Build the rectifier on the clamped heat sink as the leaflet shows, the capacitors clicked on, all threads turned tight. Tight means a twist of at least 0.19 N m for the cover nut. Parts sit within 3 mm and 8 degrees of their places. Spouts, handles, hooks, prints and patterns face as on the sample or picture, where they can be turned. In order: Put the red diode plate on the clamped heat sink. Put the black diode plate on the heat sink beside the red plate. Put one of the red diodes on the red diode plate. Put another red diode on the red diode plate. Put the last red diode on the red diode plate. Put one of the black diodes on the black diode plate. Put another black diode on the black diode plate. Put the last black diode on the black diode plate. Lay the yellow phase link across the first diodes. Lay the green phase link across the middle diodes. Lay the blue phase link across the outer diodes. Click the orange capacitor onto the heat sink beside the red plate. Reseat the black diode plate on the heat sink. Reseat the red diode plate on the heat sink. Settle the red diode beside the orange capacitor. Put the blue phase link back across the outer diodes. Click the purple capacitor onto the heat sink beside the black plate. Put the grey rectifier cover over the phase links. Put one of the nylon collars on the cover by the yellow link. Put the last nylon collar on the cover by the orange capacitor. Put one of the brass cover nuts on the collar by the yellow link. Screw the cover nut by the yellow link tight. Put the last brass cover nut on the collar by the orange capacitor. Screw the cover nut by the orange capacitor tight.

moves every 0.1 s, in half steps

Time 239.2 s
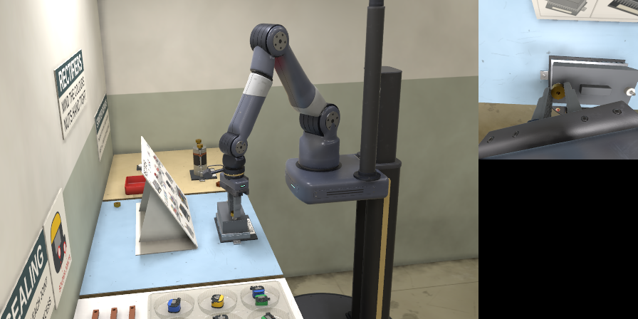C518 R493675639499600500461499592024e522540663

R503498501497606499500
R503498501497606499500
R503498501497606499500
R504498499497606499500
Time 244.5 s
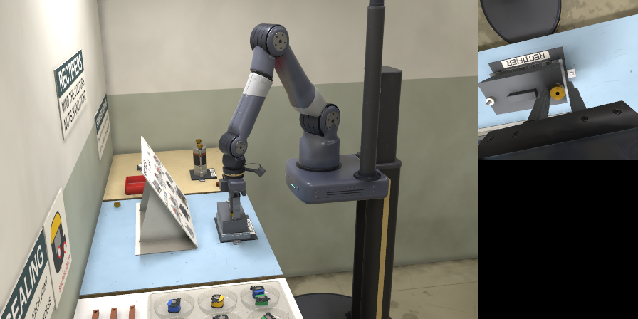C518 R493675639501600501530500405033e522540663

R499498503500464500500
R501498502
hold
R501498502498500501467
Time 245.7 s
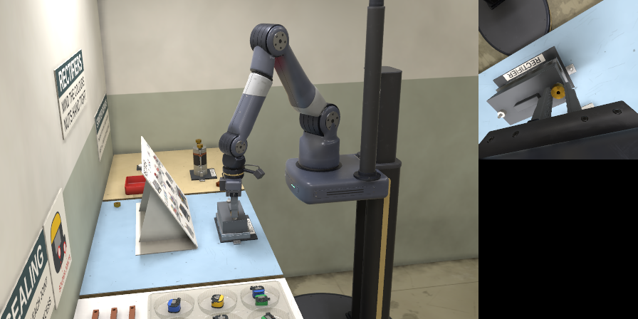C518 R493675639500600500489500401024e522540663

R503500501499600498500
R503498501497602499500
R503498501497602499500
R503498501497602499500
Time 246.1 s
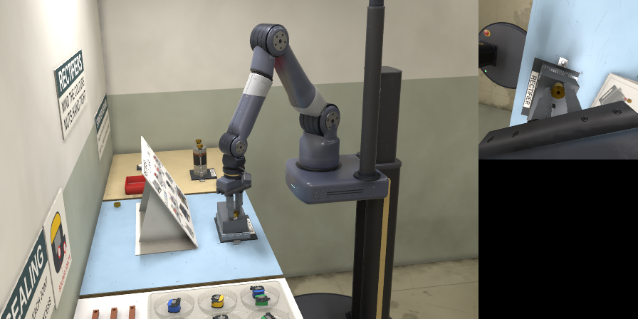C518 R493675639500600500423500436024e522540663

R503498501497602499500
R503498501497602499500
R503498501497604499500
R503498501497602499500
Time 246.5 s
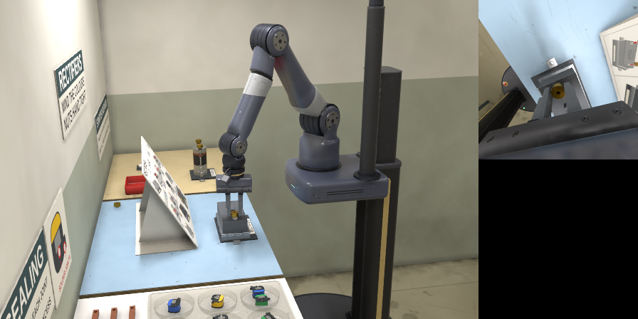C518 R493675639500600500400500508024e522540663

R503498501497602499500
R503498501497602499500
R503498501497600499500
R504498502497602499500
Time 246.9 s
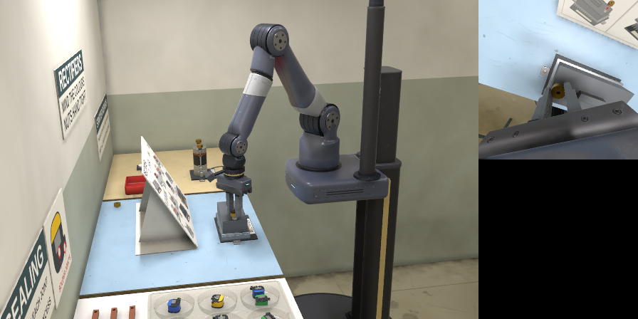C518 R493675639500600500427500568024e522540663

R504498502497602499500
R504498502499600498500
R504498502499602498500
R503498501499600498500
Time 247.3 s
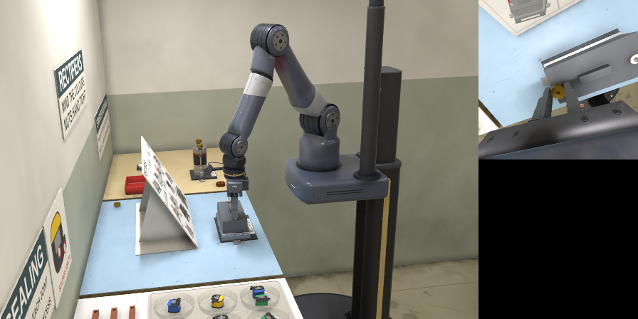C518 R493675639499600501504499600024e522540663

R504498499497602499500
R504498499497602499500
R504498499497602499500
R504498499497602499500
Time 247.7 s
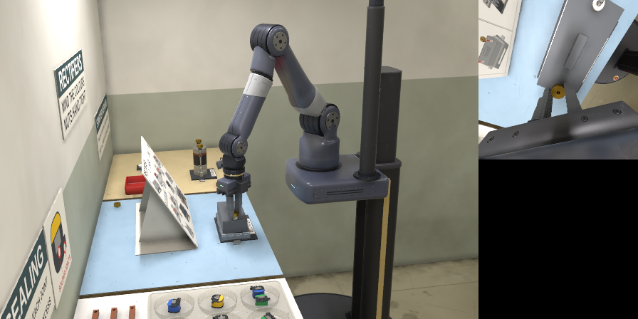C518 R493675640499600502572499569024e522540663

R504498499497600499500
R504498499496600501500
R504498499496602501500
R503498501497598499500
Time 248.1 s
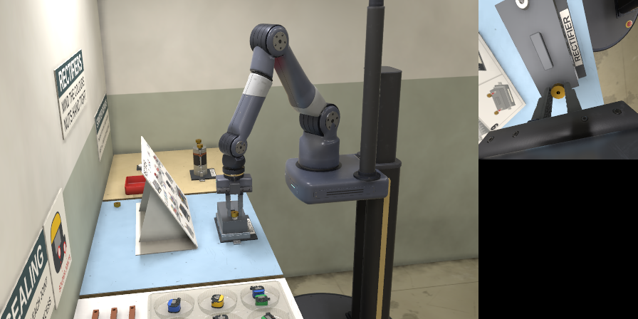C518 R493675640500600501600500500024e522540663

R503498501497588499500
R503498501498568501500
R503498501500538500500
hold
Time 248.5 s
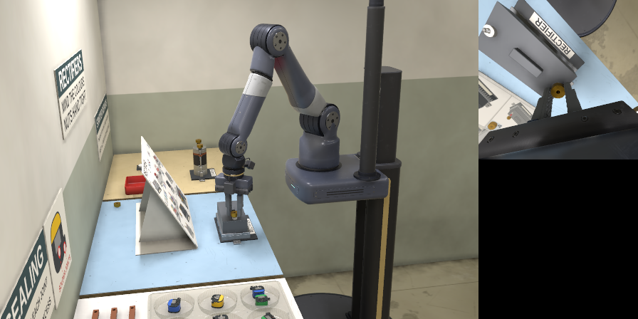C518 R493675639500600501593500463024e522540663

hold
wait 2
R504498502500504500510
hold
hold
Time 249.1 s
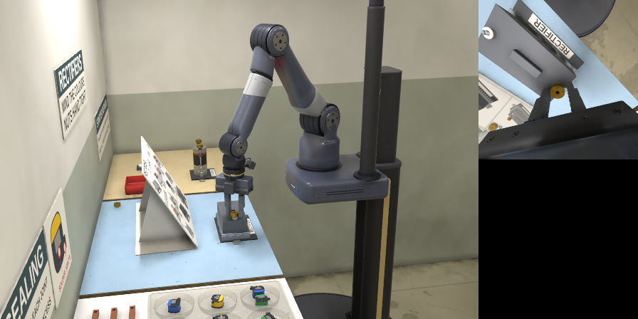C518 R493675639500600501592500462034e522540663

hold
hold
hold
R501488502
R499478503500500500509
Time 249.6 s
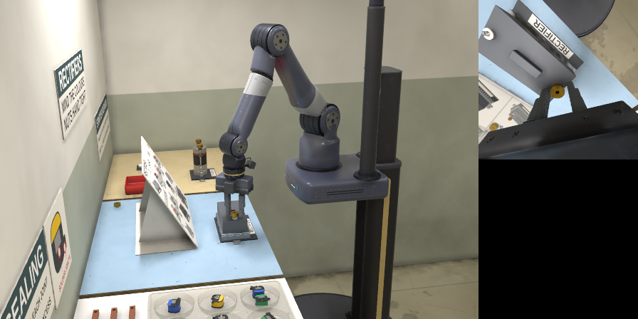C518 R493674639500600501592500461034e523539663

R495474515497502499500
R487474530496502501500
R473478554497502502500
R462482573495504503500
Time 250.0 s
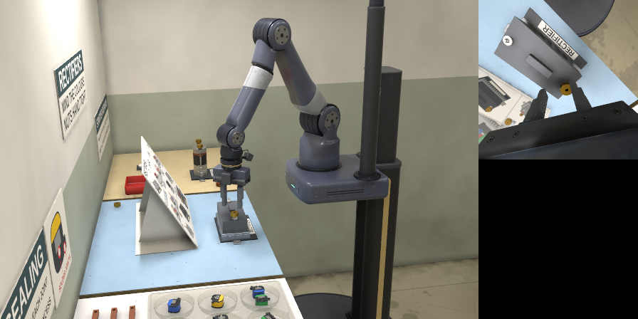C518 R491669644500600499592500460043e524535670

R455486587493504504500
R452488594493504504500
R452490594492504503500
R450492595493504504500
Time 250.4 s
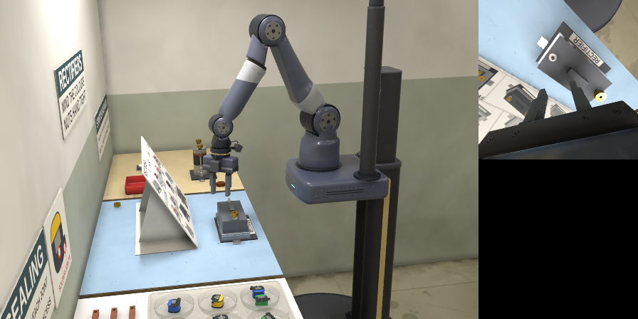C518 R481666662497600494590500457043e521533683

R450494595493504504500
R451494592493504504500
R449494594492506506500
R448496592492506506500
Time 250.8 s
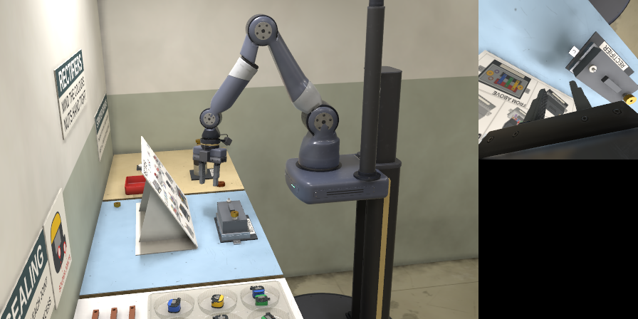C518 R470665683494599487589499454043e517534696

R445498591492504506500
R446498588493504504500
R446498588492504506500
R443498588493504507500
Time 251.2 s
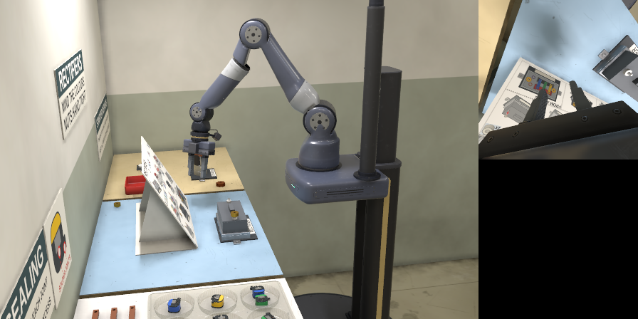C518 R456665705489597480587499451043e512539709

R439500586493506507500
R435502583490506507500
R432504578490506507500
R428506572490506507500
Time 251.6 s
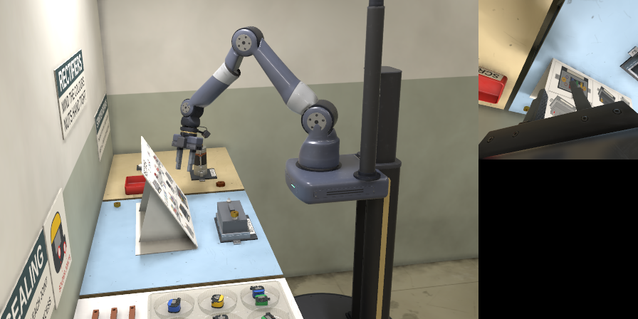C518 R442665724484595473585500447043e506547721

R420508560488506508500
R412512551488506510500
R404518532488506510500
R401522513486506512500
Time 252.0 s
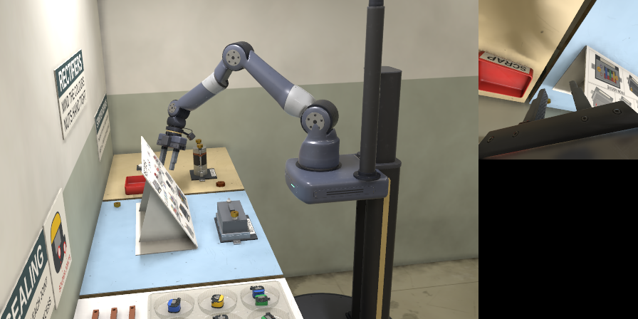C518 R425668734478591466583500444043e497561730

R401524488486506512500
R402526471488506510500
R407526454488506510500
R413526440488506510500
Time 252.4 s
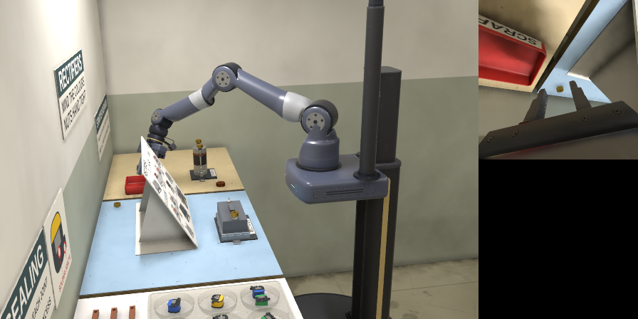C518 R401675730469585458580499440043e487580730

R420526430488504510500
R430526424489504509500
R442526426491504508500
R454524434491504508500
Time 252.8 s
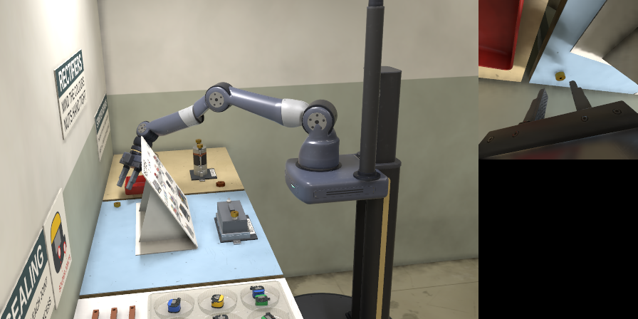C518 R385681715463579452578499438043e480597724

R472522458
R487518477498502504500
R496508491
hold
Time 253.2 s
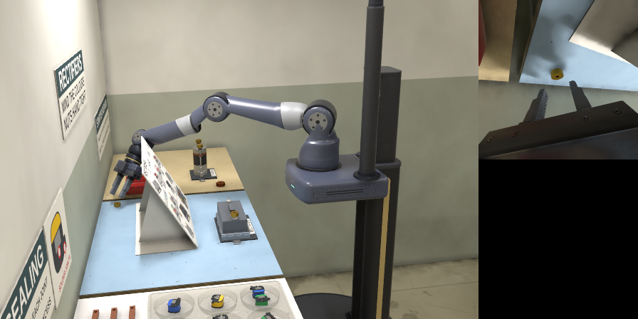C518 R381685709460577451577500437043e479603721

R502498499
hold
hold
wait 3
R503496501
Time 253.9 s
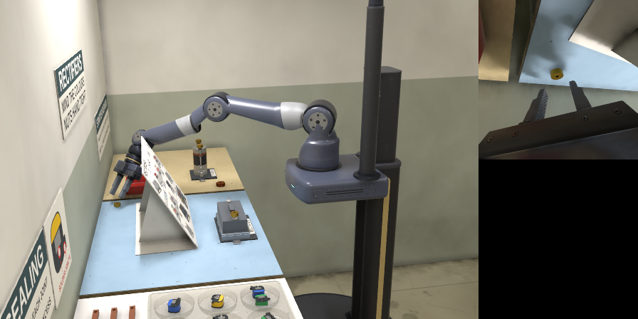C518 R381685709460577451577500437043e479603721

hold
hold
hold
R501504494
R501512490
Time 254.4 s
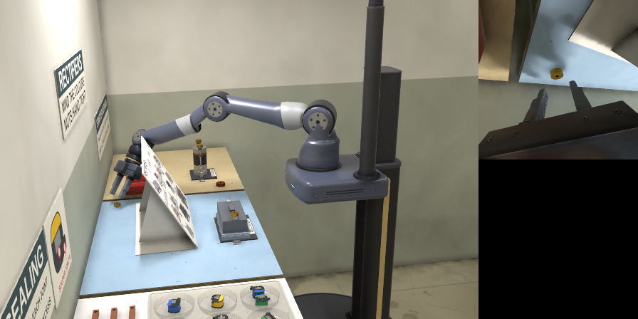C518 R381685709460577451577500437043e479603721

R501520490
R501524494
R501524497
R502520499
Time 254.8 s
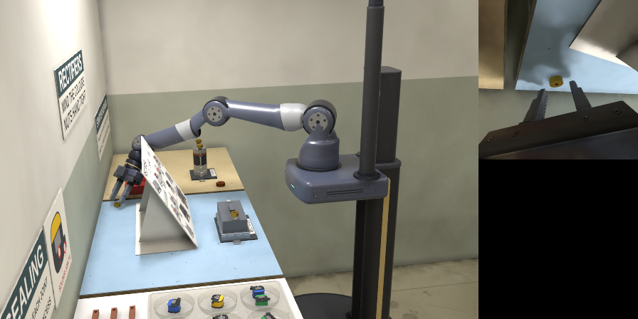C518 R380690707460577451577500437043e478607720

R502516499
R502512499
hold
hold
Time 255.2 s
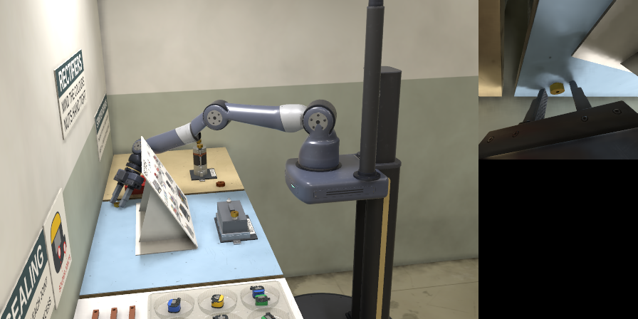C518 R380694707460577451577500437043e478610720

R501498502500500500460
R501498502500500500460
R503498501500500500460
R502498499
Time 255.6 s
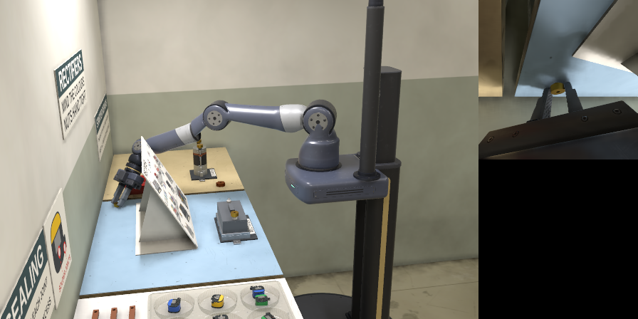C518 R380694707460577451577500437025e478610720

hold
hold
hold
hold
R504490502
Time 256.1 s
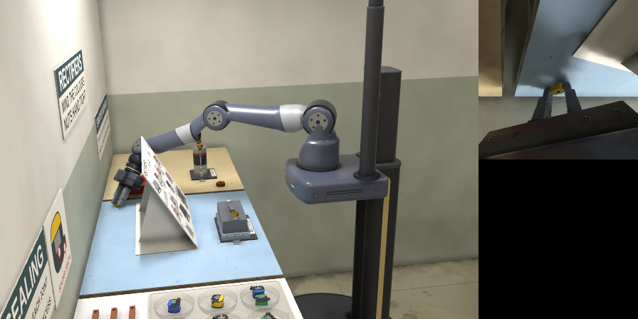C518 R380694707460577451577500437024e478611720

R508480504500496500500
R521468517500488500500
R537464531502478499500
R552458542502470499500
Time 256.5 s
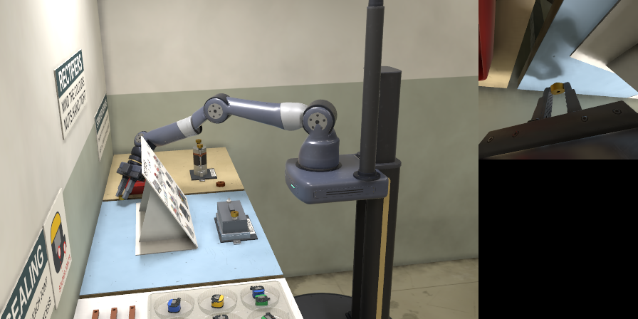C518 R385688711464577448583500444024e479605723

R560458547503466498500
R566458550503464498500
R567462547503462498500
R567464544504462499500
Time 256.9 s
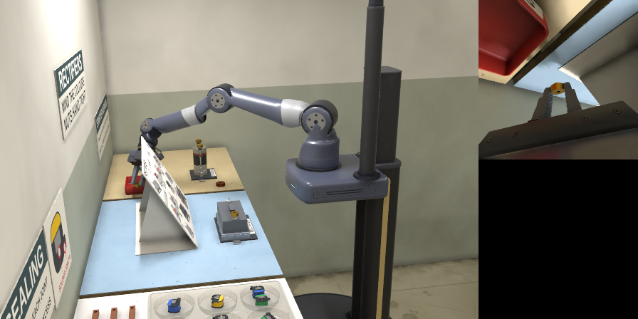C518 R400678722482579441596500471024e482597730

R568466541504462499500
R572466536503462498500
R573466531502464499500
R576468524502462499500
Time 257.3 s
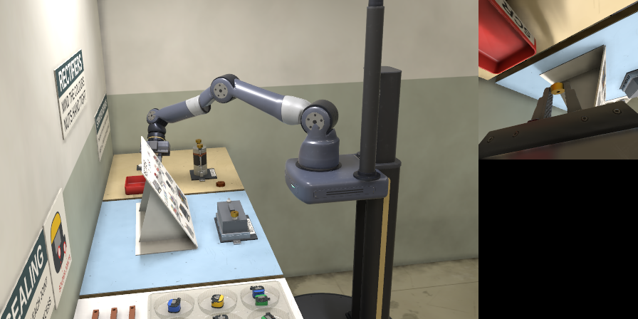C518 R415671730499580440600501499024e486589735

R579470518502462499500
R580474509502462499500
R582474501502462499500
R583478488502462499500
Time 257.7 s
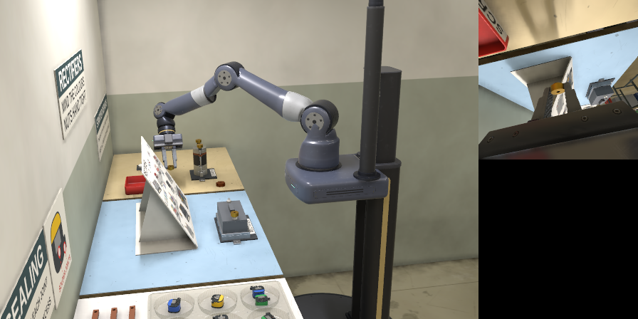C518 R430666732514581442597500523024e490578735

R584480478502462499500
R580482469500462500500
R575486460499462498500
R572490453498464497500
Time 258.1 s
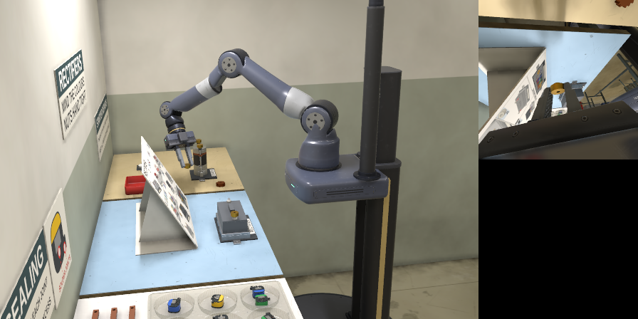C518 R449662724532580449585500553024e494565730

R572492445498464497500
R570492442499462498500
R566494440499462498500
R559496437498464497500
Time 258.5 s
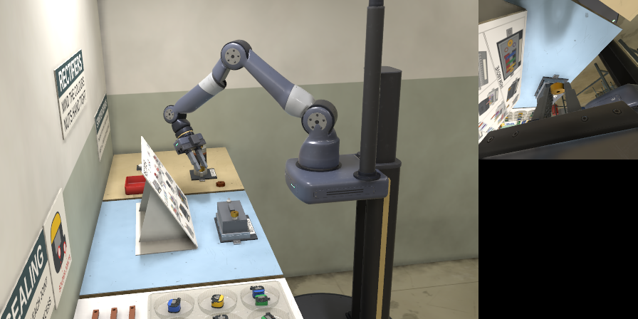C518 R462661713544579458569500572024e497557720

R557496434498464497500
R554498433499464498500
R551498433499464498500
R549500432499464498500
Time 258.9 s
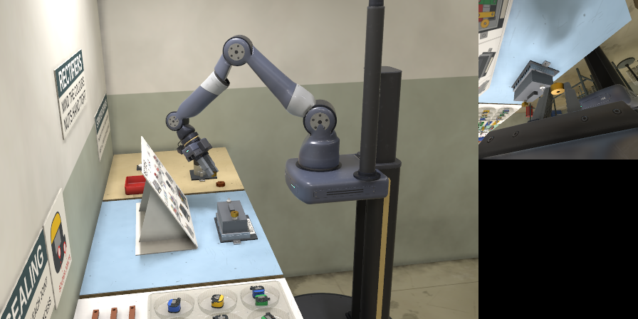C518 R475661696557578473543500590024e498552708

R547500433499464498500
R544502433499464498500
R541504432499464498500
R538508434499466498500
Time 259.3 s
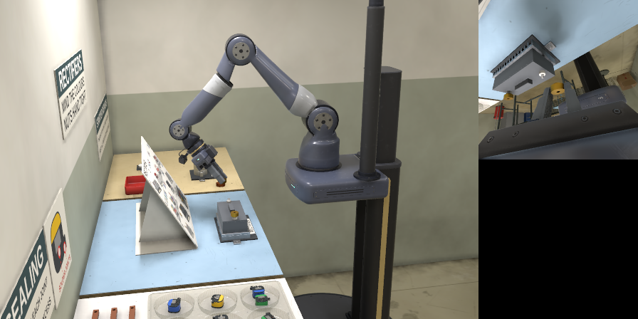C518 R484661683563577488519500598024e500549694

R535512444500470500500
R522514461500478500500
R513512480500488500500
R506508491
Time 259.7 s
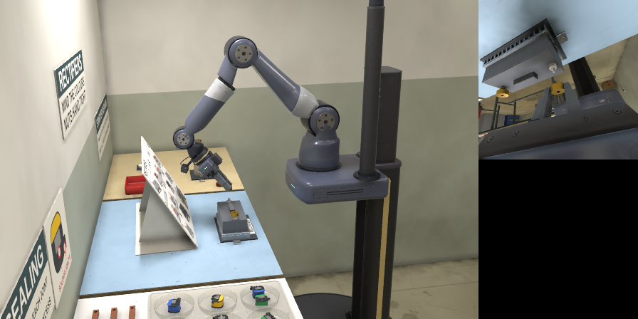C518 R489665673564577499502499600024e500550685

R502502499498500501500
hold
hold
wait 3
R501504502
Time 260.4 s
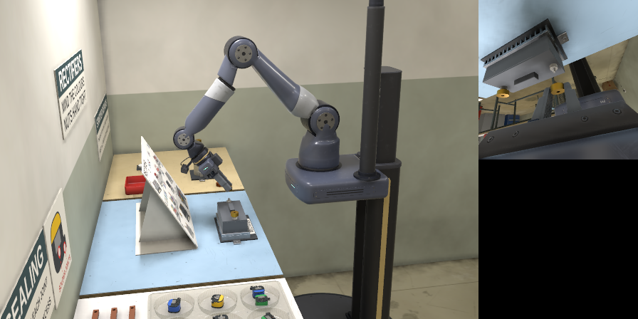C518 R489665673564577499502500600024e500550685

R501510502499500498500
R503516501501500497500
R503520501
R500518500
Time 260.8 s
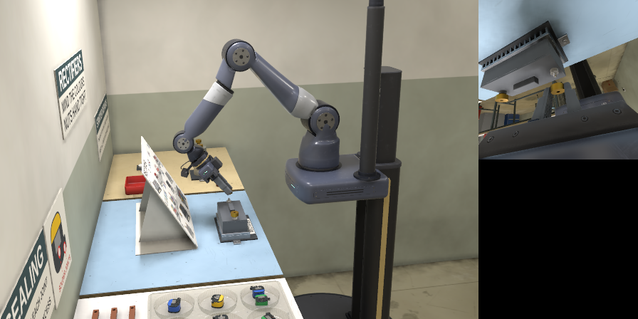C518 R489668673565576499502500600024e498553684

R500512500499500498500
R501510502
R502510503
R502510503
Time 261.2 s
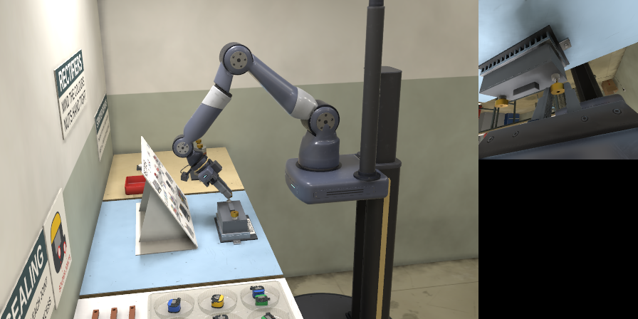C518 R489671673565576499502500600024e496556684

R503510501
hold
hold
hold
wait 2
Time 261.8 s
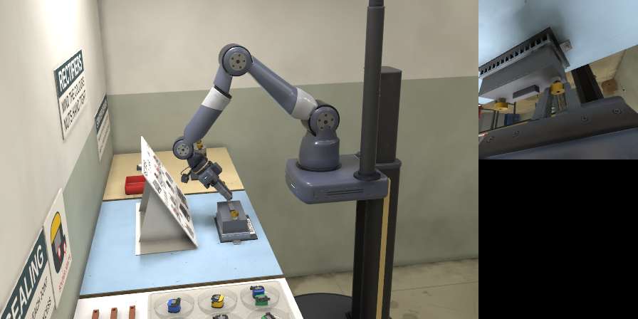C518 R489673673565576499502500600024e495556684

R501500502500500500510
R501500502500500500509
hold
hold
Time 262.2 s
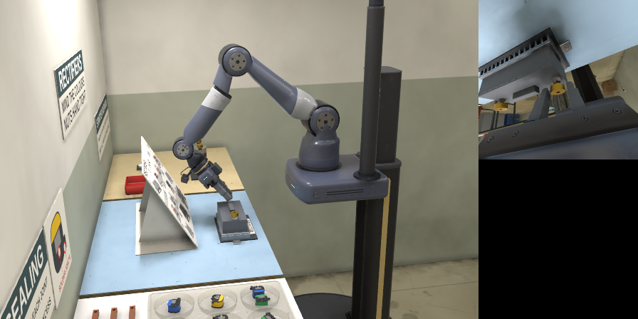C518 R489673673565576499502500600033e495557684

R503500501499500506500
R503500501500500514500
R501500502501500523500
R500502500501500531500
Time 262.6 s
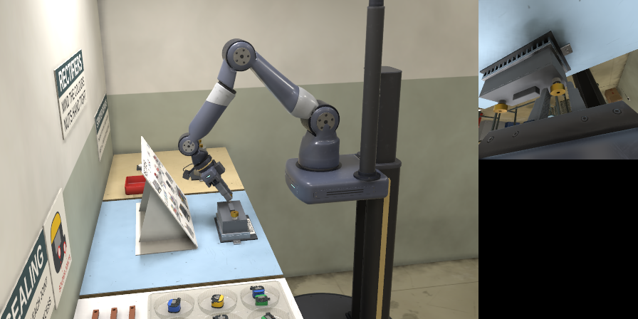C518 R489673673555584499502500600033e498552684

R500504500500500533500
R498502501500500536500
R499502503501500538500
R501502502501500538500
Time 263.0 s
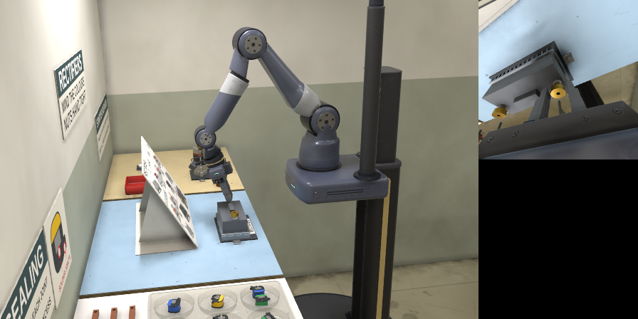C518 R489674673530595500502500600033e507543684

R500500500500500536500
R497500499500500536500
R498500501500500533500
R498498501500500526500
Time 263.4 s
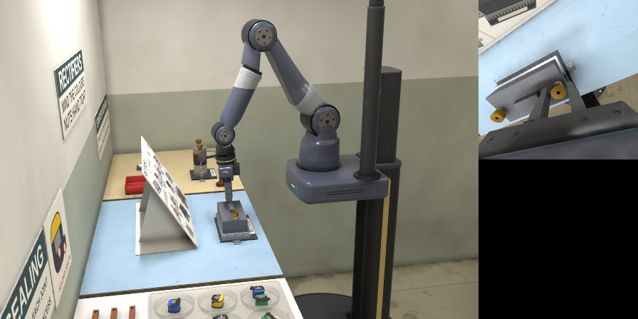C518 R488675673507600500502500600033e515537683

R498498501499500517500
R500500500500500507500
R501500502
hold
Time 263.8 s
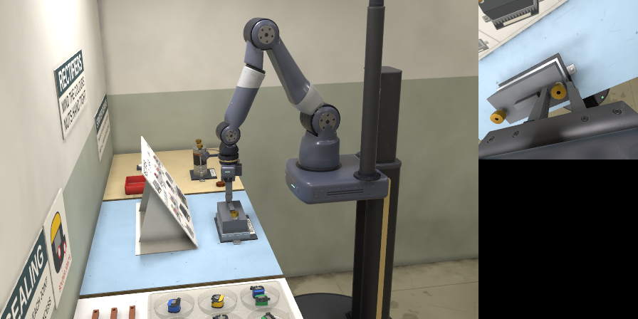C518 R488674673499600500502500600033e517536683

R501500502500500500467
hold
hold
hold
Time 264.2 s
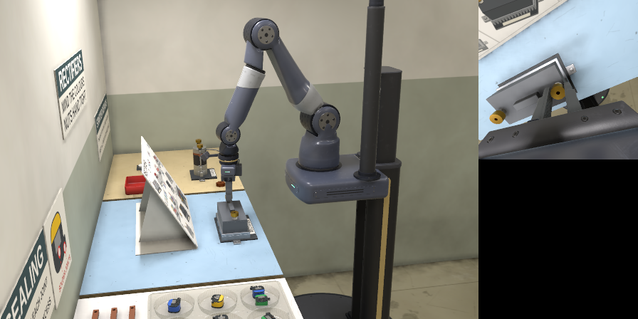C518 R488675673499600500502500600024e516536683

hold
hold
R503498501500516500500
R501498502500546500500
R501498502499574498500
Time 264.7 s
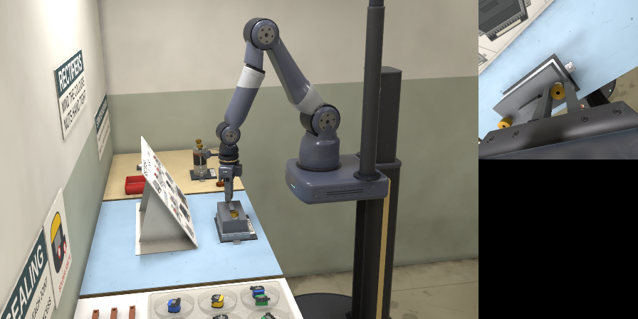C518 R488675673499600500525500597024e517536683

R501498502499592498500
R501498502500600500500
R501498502498600501500
R503498501497604499500
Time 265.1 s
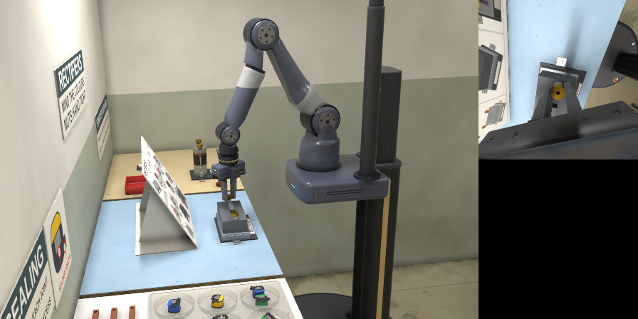C518 R488675673500600501585500553024e516536683

R503498501497602499500
R503498501498602501500
R504498502498604501500
R504498502498602501500
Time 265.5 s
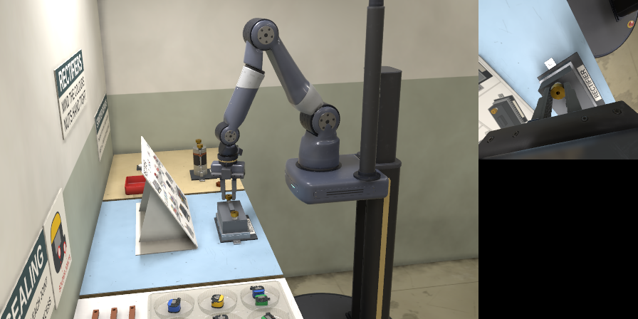C518 R488675673500600501598500478024e516536683

R504498502498602501500
R504498502499596498500
R504498502499584498500
R504498502500558500500
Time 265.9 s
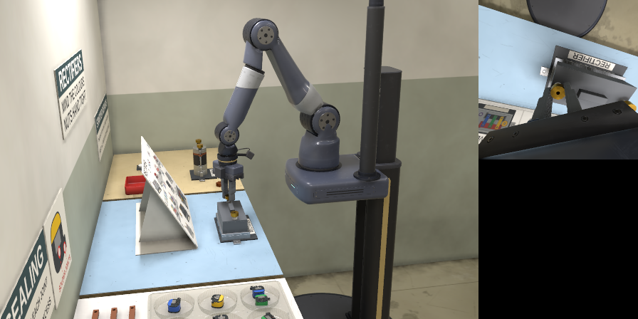C518 R488675673500600501563500422024e516537683

R506498501500526500500
hold
hold
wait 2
R506498501500500500510
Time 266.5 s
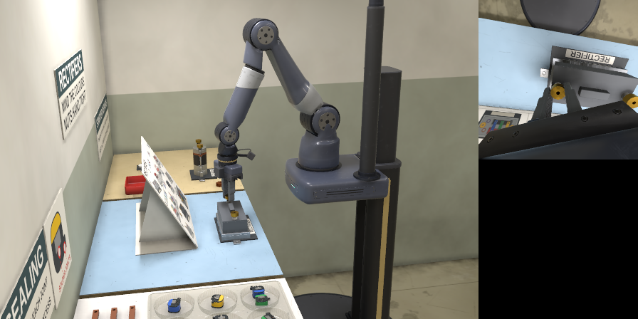C518 R488675673500600501558500418024e516537683

R506498501500500500509
hold
hold
R499500503498482501500
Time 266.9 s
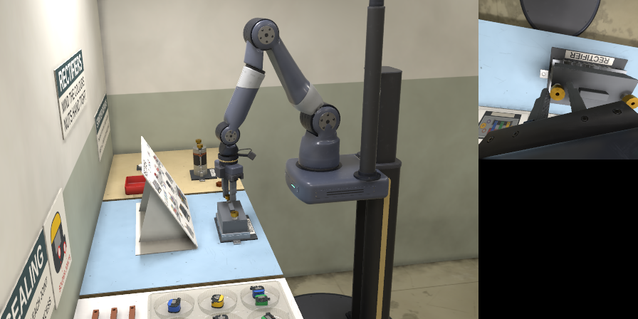C518 R488675673500600501557500418033e516536683

R499500503500454500500
R501498502500428500500
R502498499500410500500
R500498500500400500500
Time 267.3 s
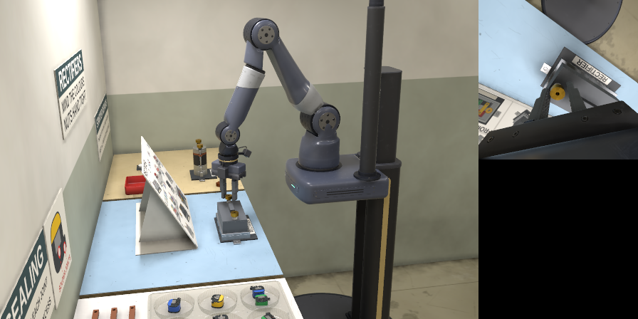C518 R488674673500600500585500447033e516536683

R501500502500396500500
R501500502500398500500
R501500502501398502500
R500498500501396502500
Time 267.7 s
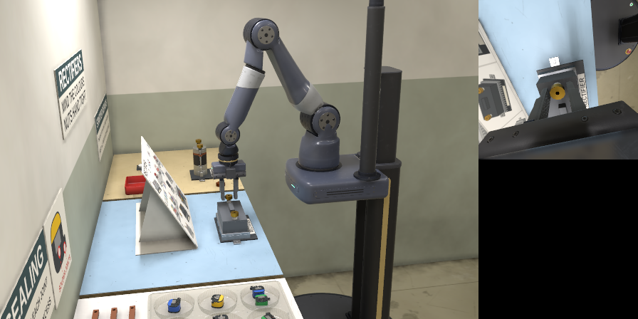C518 R488675673500600500598500522033e516536683

R501498502500396500500
R501500502502398499500
R501500502501398502500
R500500500500398500500
